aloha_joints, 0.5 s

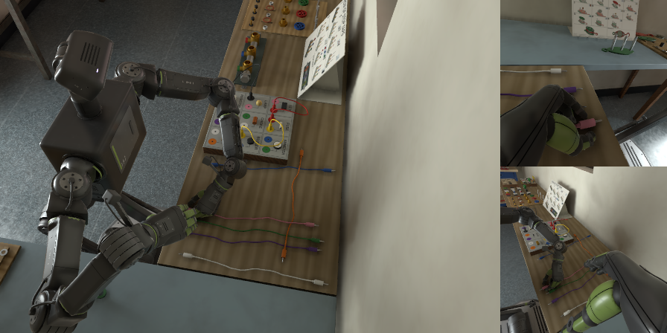R joints 72 74 -25 106 -52 97 -162, 323 -280 377, -31 39 -87, 77 64 1, 96, tips 15 -12 123, 21 106 124, 4 106 125, -13 107 122, -28 104 102. L joints 70 24 -99 92 129 -55 -27, 282 -42 14, -70 -3 -71, -5 100 1, 13, tips 15 -27 124, 15 -67 125, 6 -44 74, -10 -40 66, -21 -39 59. Torso joints 396. Base. Camera 588 -704 1247, -8 58 -81, 98 18 2
[1.222, 0.419, -1.727, 1.599, 2.250, -0.967, -0.468, 0.14, 0.015, -0.027, 0.124, 0.015, -0.067, 0.125, 0.006, -0.044, 0.074, -0.010, -0.040, 0.066, -0.021, -0.039, 0.059, 1.257, 1.294, -0.431, 1.852, -0.909, 1.697, -2.835, 1.00, 0.015, -0.012, 0.123, 0.021, 0.106, 0.124, 0.004, 0.106, 0.125, -0.013, 0.107, 0.122, -0.028, 0.104, 0.102, 0.396, 0.000, 0.000, 0.000]

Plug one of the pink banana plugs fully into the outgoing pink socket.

[1.217, 0.413, -1.735, 1.590, 2.264, -0.960, -0.488, 0.07, 0.015, -0.031, 0.124, 0.015, -0.062, 0.125, 0.006, -0.043, 0.074, -0.010, -0.040, 0.066, -0.021, -0.039, 0.059, 1.254, 1.296, -0.431, 1.853, -0.909, 1.694, -2.838, 1.00, 0.015, -0.012, 0.123, 0.021, 0.106, 0.124, 0.004, 0.106, 0.125, -0.013, 0.107, 0.122, -0.028, 0.104, 0.102, 0.397, 0.000, 0.000, 0.000]
